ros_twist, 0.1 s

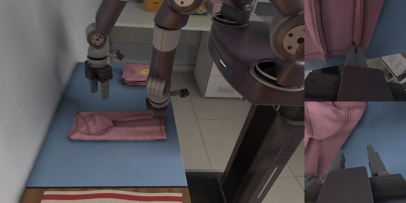R 529 -74 866, 1 1 -100, 72 -69 0, 50. L 300 -24 805, -14 -41 -90, 2 -91 41, 4. Base. Camera 410 660 1391, -9 -79 -60, -100 5 7

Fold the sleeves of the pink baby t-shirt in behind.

right_twist: {linear: {x: -0.033, y: -0.062, z: 0.011}, angular: {x: 0.03, y: 0.00, z: 0.30}}
right_gripper: {position: 0.050}
left_twist: {linear: {x: 0.004, y: -0.005, z: -0.003}, angular: {x: 0.46, y: 0.17, z: -0.10}}
left_gripper: {position: 0.000}
cmd_vel: {linear: {x: 0.000, y: 0.000}, angular: {z: 0.00}}
